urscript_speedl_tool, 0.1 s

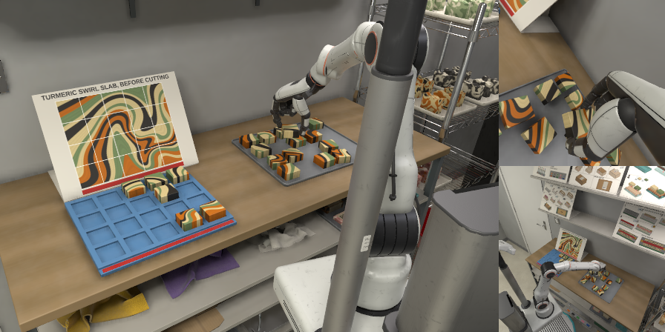R 163 631 1303, 11 99 13, -79 1 61, 44, tips 21 22 177, 21 110 178, 9 63 94, -15 59 84, -31 58 76. Base. Camera 724, 2 52 86, 100 -4 0

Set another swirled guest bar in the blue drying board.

speedl(in_tool([0.199, 0.026, -0.037, 0.10, 0.00, 0.54]), a=5)
rq_move(201)
set_thumb([0.000, 0.000, 0.000])
set_index([0.000, 0.000, 0.000])
set_middle([0.000, 0.000, 0.000])
set_ring([0.000, 0.000, 0.000])
set_little([0.000, 0.000, 0.000])
set_base([0.000, 0.000, 0.00])
